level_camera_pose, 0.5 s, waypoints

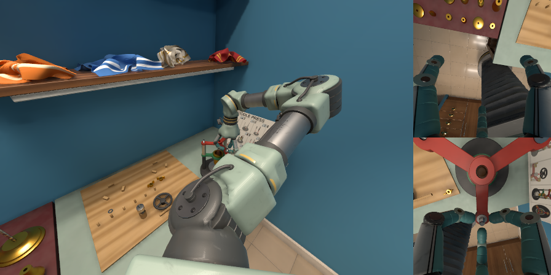R 102 424 558, 0 100 0, 100 0 -7, 27, tips 0 -22 132, 18 11 132, -18 10 132. L -423 309 -19, 0 100 0, 10 0 99, 142, tips 0 82 147, 71 -41 147, -71 -41 147. Base. Head -84 32. Camera 634, 0 53 85, 100 0 0
R525606389500600500600500493027t500500500i500500500m500500500 L394577245500600500510500599142t500500500i500500500m500500500 B500500500 E500500

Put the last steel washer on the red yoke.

R508601383500600500600500491027i500499500
